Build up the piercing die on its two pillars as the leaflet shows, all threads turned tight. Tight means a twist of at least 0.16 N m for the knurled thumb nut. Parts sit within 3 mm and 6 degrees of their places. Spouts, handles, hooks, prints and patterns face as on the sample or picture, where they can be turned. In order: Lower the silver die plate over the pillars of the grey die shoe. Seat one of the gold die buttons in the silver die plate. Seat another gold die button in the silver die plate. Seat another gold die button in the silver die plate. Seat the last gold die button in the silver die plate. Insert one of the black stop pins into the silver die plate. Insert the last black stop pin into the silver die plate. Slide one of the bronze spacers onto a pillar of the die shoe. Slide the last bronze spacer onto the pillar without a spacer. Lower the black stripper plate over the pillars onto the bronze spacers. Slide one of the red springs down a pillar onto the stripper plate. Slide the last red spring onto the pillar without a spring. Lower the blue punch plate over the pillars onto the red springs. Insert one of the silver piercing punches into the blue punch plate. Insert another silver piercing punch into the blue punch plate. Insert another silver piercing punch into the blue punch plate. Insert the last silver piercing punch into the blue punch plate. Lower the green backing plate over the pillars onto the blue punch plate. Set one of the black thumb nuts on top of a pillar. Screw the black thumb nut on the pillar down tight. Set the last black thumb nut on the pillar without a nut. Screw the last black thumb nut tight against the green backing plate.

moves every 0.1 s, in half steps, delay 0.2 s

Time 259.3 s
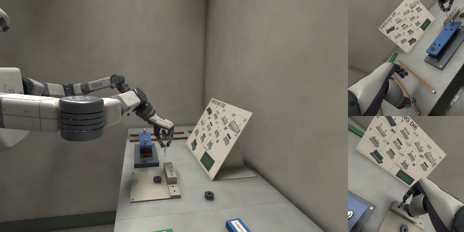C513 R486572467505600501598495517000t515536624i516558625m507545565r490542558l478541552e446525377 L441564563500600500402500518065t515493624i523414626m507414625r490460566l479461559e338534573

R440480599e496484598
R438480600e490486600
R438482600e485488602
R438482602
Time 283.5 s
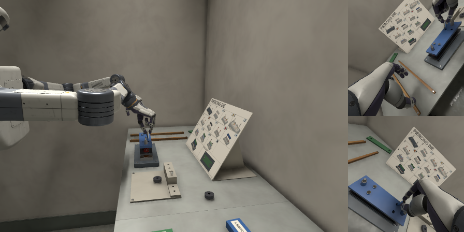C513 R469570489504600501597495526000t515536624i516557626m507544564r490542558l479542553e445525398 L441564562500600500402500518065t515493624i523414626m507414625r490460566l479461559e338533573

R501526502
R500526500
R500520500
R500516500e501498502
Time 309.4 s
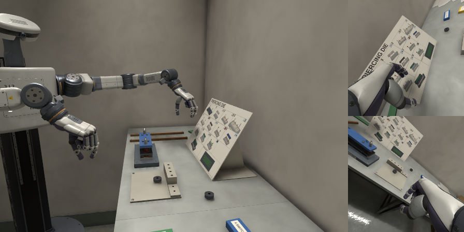C513 R430565410505600501599495514008t515530624i515563625m507543574r490540566l478539559e328522373 L517556535500600499409500542070t515496624i523411626m507411625r490460566l479461559e427518590

L551502612502466499500
L553500613502464499500
L553500611502464499500
L551500612500466500500
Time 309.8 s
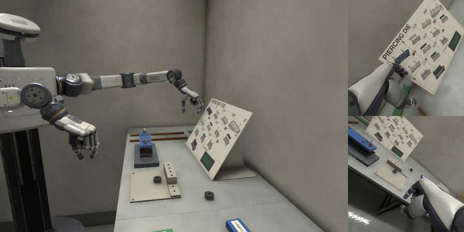C513 R430565410505600501599495514008t515530624i515563625m507543574r490540566l478539559e328522373 L526556553500600500403500524070t515496624i523411626m507411625r490460566l479461559e427517591

L550502610500466500500
L549512606502464499500
L546530597502460499500
L537560576502460499500
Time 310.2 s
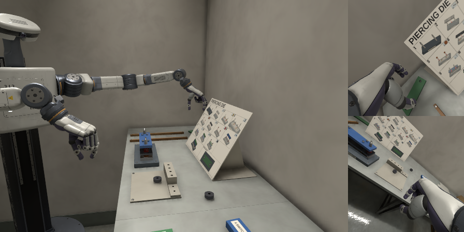C513 R430565410505600501599495514008t515530624i515563625m507543574r490540566l478539559e328522373 L536558577499600499400499498070t515496624i523411626m507411625r490460566l479461559e431520587

L525586553502458499500
L513610527502462499500e511518488
L506618511502464499500
L503614501500468500500
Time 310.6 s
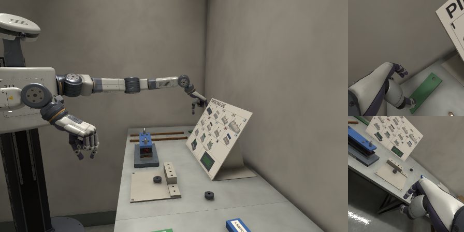C513 R430565410505600501599495514008t515530624i515563625m507543574r490540566l478539559e328522373 L540571586499600499403499475070t515496624i523411626m507411625r490460566l479461559e434525582

L499602498500472500500
L499580498500482500500
L499556498502490499500
L500530500
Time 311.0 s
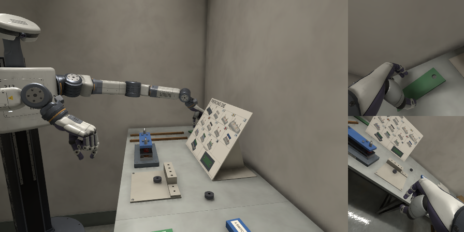C513 R430565410505600501599495514008t515530624i515563625m507543574r490540566l478539559e328522373 L541592586499600499410499457070t515496624i523411626m507411625r490460566l479461559e436530578

hold
L500502500
hold
hold
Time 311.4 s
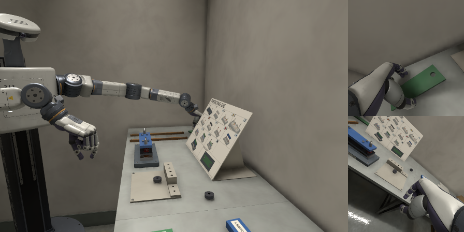C513 R430565410505600501599495514008t515530624i515563625m507543574r490540566l478539559e328522373 L541595586499600500410500456070t515496624i523411626m507411625r490460566l479461559e437532577

L499514498
L497530499498502501500
L497538499
L498534501
L500522500
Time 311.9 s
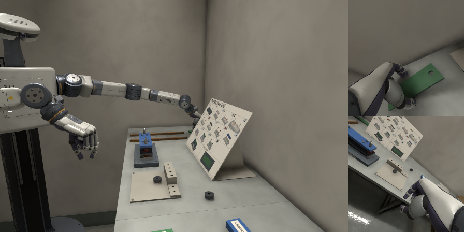C513 R430565410505600501599495514008t515530624i515563625m507543574r490540566l478539559e328522373 L540599586499600499410499457070t515496624i523411626m507411625r490460566l479461559e437534576

hold
L500506500501500502500
Lt500495500i500504500m500505500
hold
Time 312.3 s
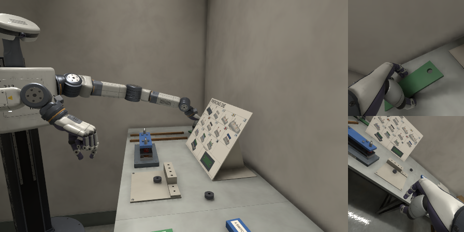C513 R430565410505600501599495514008t515530624i515563625m507543574r490540566l478539559e328522373 L540601586500600499410499457070t515496624i523411626m507411625r490460566l479461559e437535576

Lt500495500i500504500m500505501
Lt500495500i500505500m500505501
Li500505500m500505500
Lt500496500i500505500
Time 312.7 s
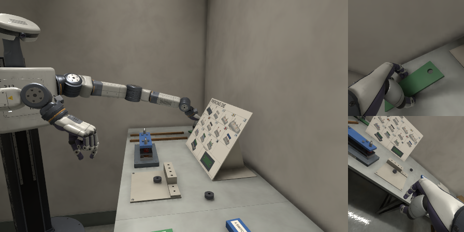C513 R430565410505600501599495514008t515530624i515563625m507543574r490540566l478539559e328522373 L540601586500600500410500457061t515490624i523415625m507414625r490460566l479461559e437535575

Lt500501500i500505500m500505500
Lm500505500
Li500505500m500505500
Li500505500m499500500
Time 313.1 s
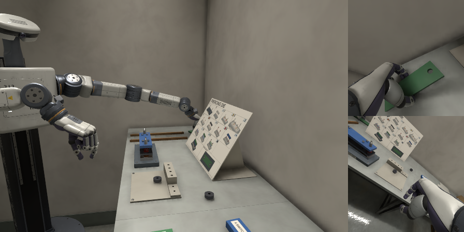C513 R430565410505600501599495514008t515530624i515563625m507543574r490540566l478539559e328522373 L541601586500600499410500457055t515490624i524420626m506420625r490460566l479461559e437535575

hold
Li500505500m500499500
Lt501488499i499506499m500506499r500500499l500500499
Lt502474496i499512498m500512497r500500497l500500497
Lt503465492i498518497m499517496l501500497
Lr500500497
Lt503466492i499520497m500518496r500500497l501499498
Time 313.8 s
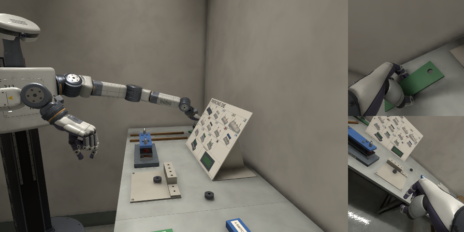C513 R430565410505600501599495514008t515530624i515563625m507543574r490540566l478539559e328522373 L540601586500600499410500457050t515486624i523421625m506421625r490460563l479461557e437535575

Ll500500498
Lm500518495r500500497l500500498
Lt502465491i498519496l500500498
Lr500500497l500499498
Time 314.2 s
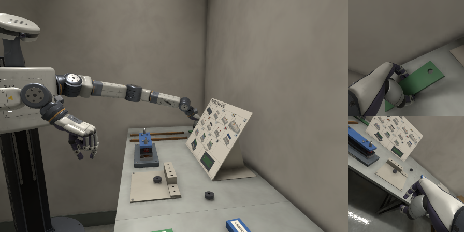C513 R430565410505600501599495514008t515530624i515563625m507543574r490540566l478539559e328522373 L540601586500600499410500457050t515487624i524422625m507422625r491460559l479460553e437535575

hold
L497502499
L497494499r499499499l500499499
L497488499
L499480498
L499472498r500499499l500499499
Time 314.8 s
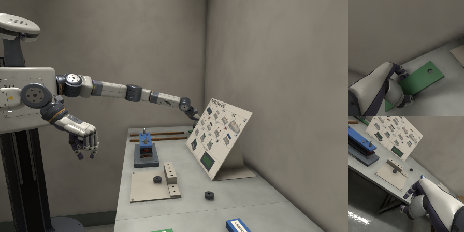C513 R430565410504600501599495514008t515530624i515563625m507543574r490540566l478539559e328522373 L540601586499600500410499457050t515487624i524422625m507422625r490459557l479459552e437534576

L500464500
L498456501
L498444501t503465491r500498499
L498448501
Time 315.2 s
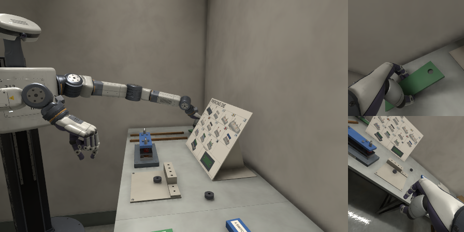C513 R431565410504600501599496514008t515530624i515563625m507543574r490540566l478539559e328522373 L540597586499600499410498457050t515487624i524422625m507422625r490458556l478458551e437533577

hold
hold
hold
hold
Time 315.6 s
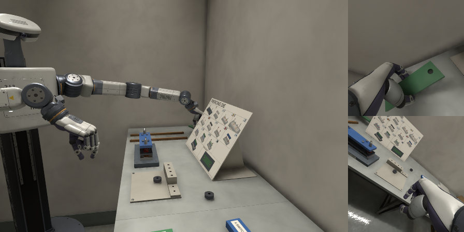C513 R430565410504600501599496514008t515530624i515563625m507543574r490540566l478539559e328522373 L540591586499600499410499457050t515487624i524422625m507422625r490457556l478458551e436530579

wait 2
L497490499
L497490499
hold
L496490499
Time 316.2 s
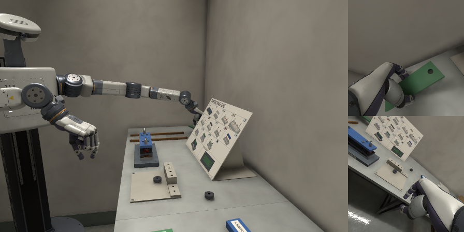C513 R431565410504600501599496514008t515530624i515563625m507543574r490540566l478539559e328522373 L540591586499600499410498457050t515487624i524422625m507422625r490457556l478458551e436530579

hold
hold
L497462499
L499428498500502500500
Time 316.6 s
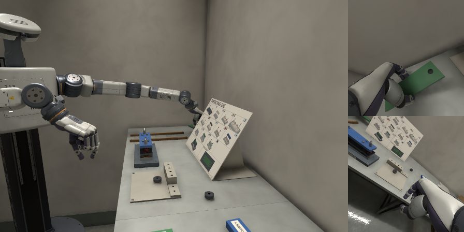C513 R431565410504600501599496514008t515530624i515563625m507543574r490540566l478539559e328522373 L540591586499600499410499457050t515487624i524422625m507422625r490457556l478458551e436530579

L500390500499504498500
L497374499500506500500
L496366499500506500500
L494366496500506500500
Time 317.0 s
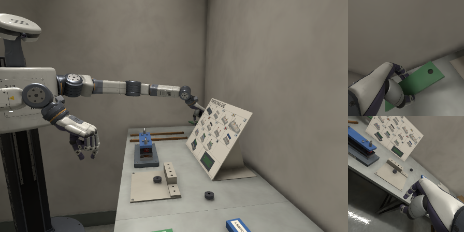C513 R431565410504600501599496514008t515530624i515563625m507543574r490540566l478539559e328522373 L540575586499600499409499459050t515487624i524422625m507422625r490457556l478458551e435526581

L484372482500506500500
L469384464500508500500
L447414439500508500500
L429446422500506500500
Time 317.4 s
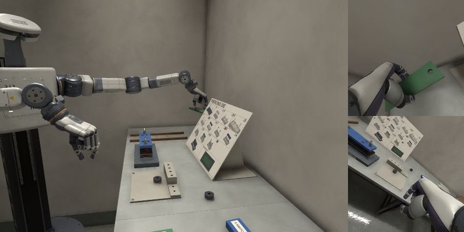C513 R431565410504600501599496514008t515530624i515563625m507543574r490540566l478539559e328522373 L539555584498600499408498462050t515487624i524422625m507422625r490457556l478458551e435522582

L416476409500506500500
L412490404500506500500
L412496402498506501500
L414496402498506501500
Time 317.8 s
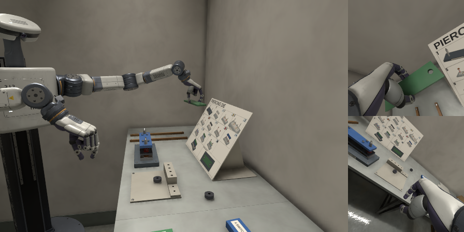C513 R431565410504600501599496515008t515530624i515563625m507543574r490540566l478539559e328522373 L526546570499600500406499466050t515487624i524422625m507422625r490457556l478458551e426517591

L414496404498506501500
L414496404498506501500e490498509
L414494404499506503500
L416494403499506503500
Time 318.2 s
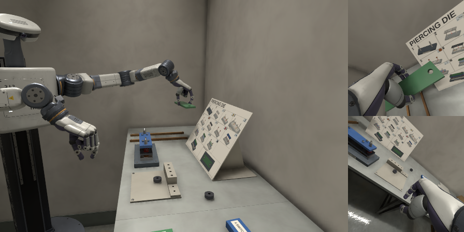C513 R431565410504600501599496514008t515530624i515563625m507543574r490540566l478539559e328522373 L510547552500600500405500470050t515487624i524422625m507422625r490457556l478458551e421513596

L416494403500506500500
L416496403500506500500
L416494403498506501500
L416494403499506503500
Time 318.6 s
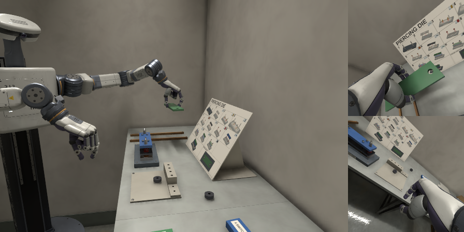C513 R431565410504600501599496514008t515530624i515563625m507543574r490540566l478539559e328522373 L494547534500600500404500473050t515487624i524422625m507422625r490457556l478458551e423515594

L416494403499506503500
L416496403500506500500
L416506403498506501500
L420522410500506500500e551528437
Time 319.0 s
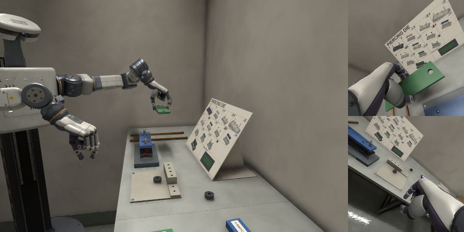C513 R431565410504600501599496514008t515530624i515563625m507543574r490540566l478539559e328522373 L479546517499600500403499477050t515487624i524422625m507422625r490457556l478458551e431520587

L441554433501506502500e531522459
L464580461501506502500e510516486
L484584484499506503500
L495566497
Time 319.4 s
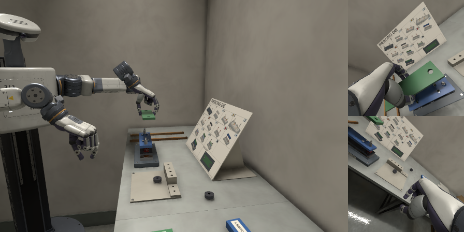C513 R430565409504600501599495514008t515530624i515563625m507543574r490540566l478539559e328522373 L466553502500600500402500481050t515487625i524422625m507422625r490457556l478458551e437525578

L498542501
L498528501
L497512499
hold
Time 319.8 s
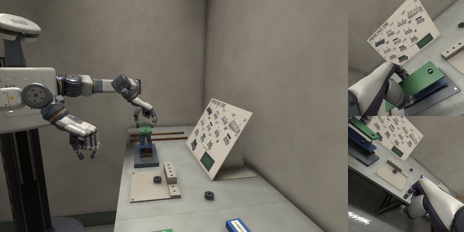C513 R430565410504600501599495515008t515530624i515563625m507543574r490540566l478539559e328522373 L464567501499600500401499483050t515487625i524422625m507422625r490457556l478458551e436526580

hold
L498494501
hold
hold
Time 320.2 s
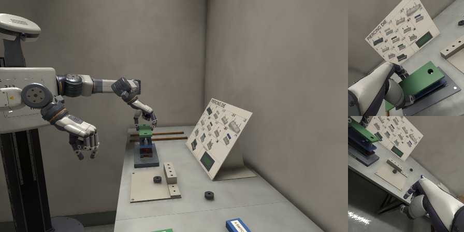C513 R430565410504600501599495514008t515530624i515563625m507543574r490540566l478539559e328522373 L464568501499600500401499483050t515487625i524422625m507422625r490457556l478458551e436526580

hold
L500496500
hold
Li499518497
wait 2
L500494500502500499500
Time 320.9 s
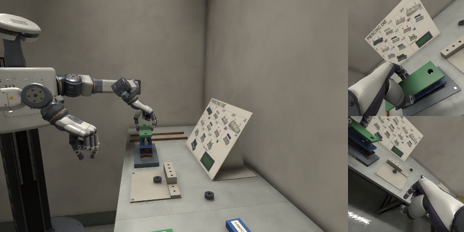C513 R430565410504600501599496514008t515530624i515563625m507543574r490540566l478539559e328522373 L465568501499600500401499483050t515487625i524422625m507422625r490457556l478458551e436526580

L500498500
L499502498
L497506499
L498506501
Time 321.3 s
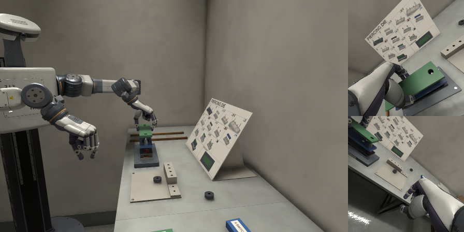C513 R430565410504600501599495514008t515530624i515563625m507543574r490540566l478539559e328522373 L465569501499600500401499483050t515487625i525422626m507422625r490457556l478458551e436526579

L498506501
L498506501
L498506501
L500504500t504464491
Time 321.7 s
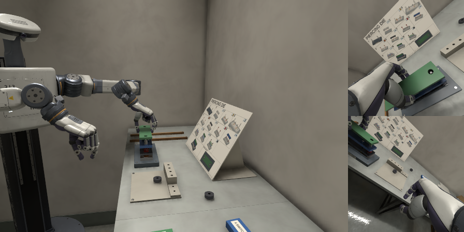C513 R430565410504600501599495514008t515530624i515563625m507543574r490540566l478539559e328522373 L465571501499600500401499483050t515487625i525422626m507422625r490457556l478458551e436527579

L502502499
L500500500
L496498499
L494498500
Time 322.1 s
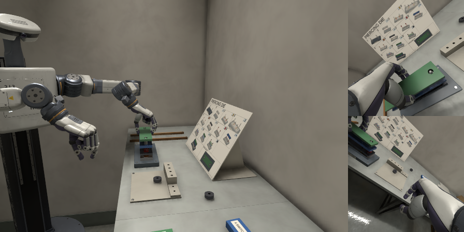C513 R430565410504600501599495514008t515530624i515563625m507543574r490540566l478539559e328522373 L465573500499600500402499483050t515487625i525422626m507422625r490457556l478458551e436527579

L496500501
L500502500
hold
hold
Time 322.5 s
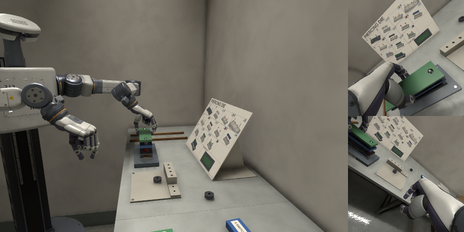C513 R430565410504600501599495514008t515530624i515563625m507543574r490540566l478539559e328522373 L464574501499600500401499483050t516487625i525422626m507422625r490457556l478458551e436527580

hold
L498498501
L498500501
L498502501
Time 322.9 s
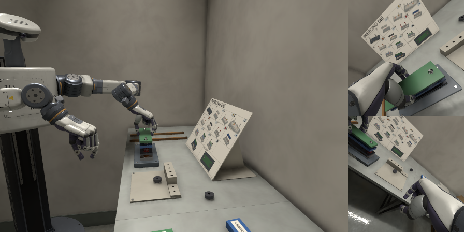C513 R430565410504600501599495514008t515530624i515563625m507543574r490540566l478539559e328522373 L465574501499600500401499483050t515487625i525422626m507422625r490457556l478458551e436527580

hold
hold
hold
L499498498t502473495i498513498m499513497
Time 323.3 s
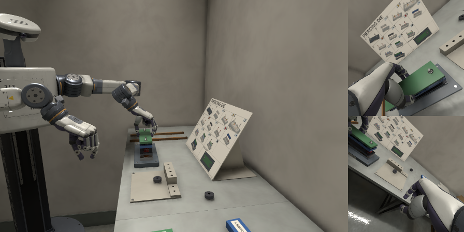C513 R430565410504600501599495514008t515530624i515563625m507543574r490540566l478539559e328522373 L465575500499600500401499483051t515488625i524422626m507422625r490457556l478458551e436528580

Lt501491499i499505499m500505499
Lt500501500i500499500m500499500
Lt500503500i501497500m500497500
Lt500504500i501495500m500495500
Lt500507500i500491500m500491500r500502504l501502503
Lt500504500i499494500m500495500l500501503
Lt500501500i499498500r500502507l501502505
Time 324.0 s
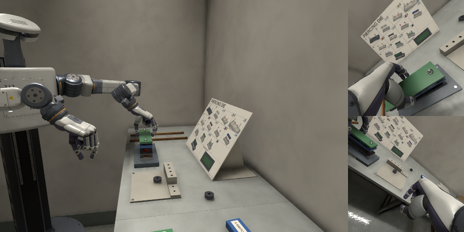C513 R430565410505600501599495514008t515530624i515563625m507543574r490540566l478539559e328522373 L465575500499600500401499483059t515491625i525417626m507417625r490457556l478458551e436528579

Lr500500504l500501503
Lr500500504
Lt500499500l500500502
Lr500500502
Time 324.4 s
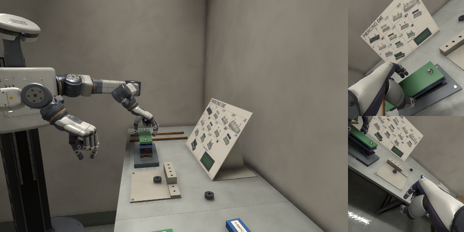C513 R430565410505600501599495514008t515530624i515563625m507543574r490540566l478539559e328522373 L464575500499600500401499483066t515494625i524413626m507413625r490459563l478460556e436528579

Lr500500502
Lr500501501l500500502
Lr500501501
hold
L501500502l501501501
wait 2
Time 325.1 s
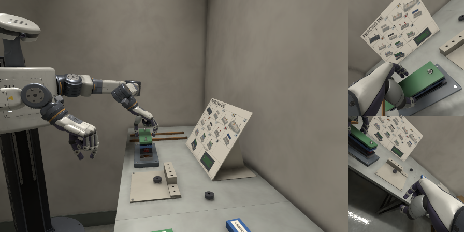C513 R430565410505600501599495514008t515530624i515563625m507543574r490540566l478539559e328522373 L465575500499600500401499483065t515493625i524413626m507413625r490460566l478461560e436528580

hold
L501474496t500495500i500505500m499506500
L503452489502504499500t500498500i499501500m499502500
L510452467499518498500t500487499i499506500m500506499r500500498l500499498
L518474444500532500500t500496500i500504500m500505500r499500500l500499500
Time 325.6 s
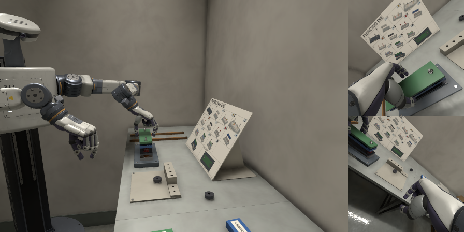C513 R430565410505600501599495514008t515530624i515563625m507543574r490540566l478539559e328522373 L465573500499600500401499483060t515491625i524416626m506416625r490460566l479461560e436527579

L523492423500540500500t500496500r500500501
L527498414500542500500t500501500m500501500r500500501l500500501
L525500416499542498500t501486498i499507499m500505499r500500499l500500499
L523500423497542499500t500498500i500504500m500502500r500499500l500501500
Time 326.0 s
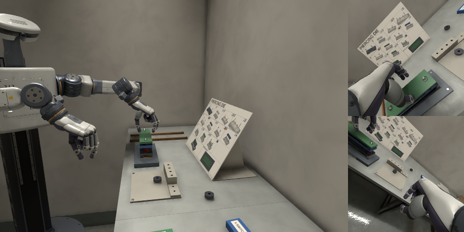C513 R430565410505600501599495514008t515530624i515563625m507543574r490540566l478539559e328522373 L468568490499600501400499503049t515485624i524420626m506421625r490460566l479460560e441531571

L521500428498542501500t500489498i500507499m500507499r500500499l500500499
L521500428498542501500t499505501i500499500m500499501r500500501l500500501
L524500425500542500500
L523502423499542498500e516508453
